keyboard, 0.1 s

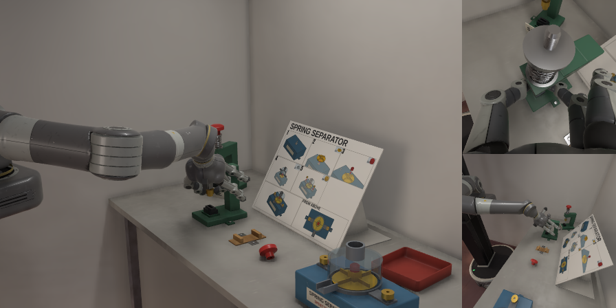R -79 609 1783, 5 73 68, 100 -4 -4, 20, tips 0 -24 176, 30 108 170, 0 19 177, -30 95 176. Base. Camera 1528, -1 27 96, 100 3 0

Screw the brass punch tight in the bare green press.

> a1 e3 z4 thumb 0 -2 0 middle 0 1 0
